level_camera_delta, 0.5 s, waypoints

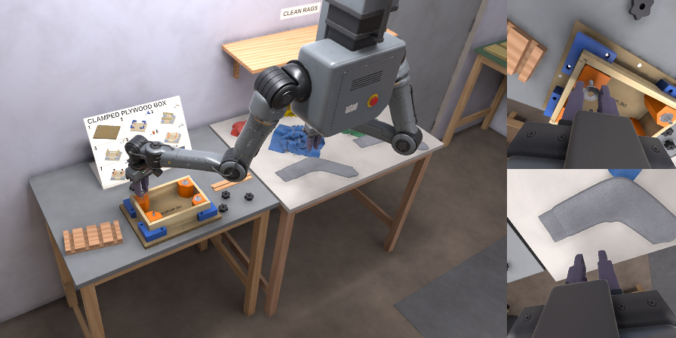R 361 1253 1667, 0 100 0, 92 0 39, 22. L -320 1295 1374, 0 100 0, 63 0 78, 25. Base. Camera 1420, 5 64 76, 100 -8 0

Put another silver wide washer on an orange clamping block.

R500500500 L499506501500500500475 B500500500
